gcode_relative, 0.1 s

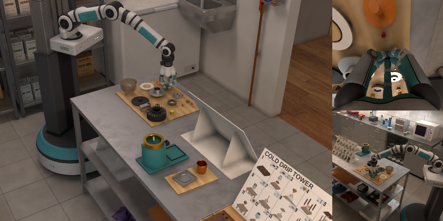R 757 41 810, 0 0 -100, 100 -8 0, 12, tips 0 -13 147, 14 -4 147, 9 11 148, -8 12 148, -14 -5 148. Base. Camera 1827 -2060 2146, -38 75 -54, 89 46 1

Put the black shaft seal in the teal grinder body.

G91 G1 X0.8 Y1.3 Z11.7 A0.0 B-0.1 C-2.0 S0.0
